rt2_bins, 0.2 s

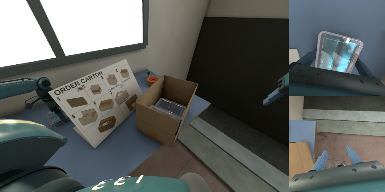R 501 -282 258, 33 -7 -94, -21 -98 0, 60. L 298 642 26, -1 0 -100, 39 92 0, 110. Base. Head 23 39. Camera 108 33 491, 72 30 -63, 39 -92 0

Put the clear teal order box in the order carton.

0 128 128 128 128 128 128 116 128 128 128 128 128 128 21 128 128 128 128 128
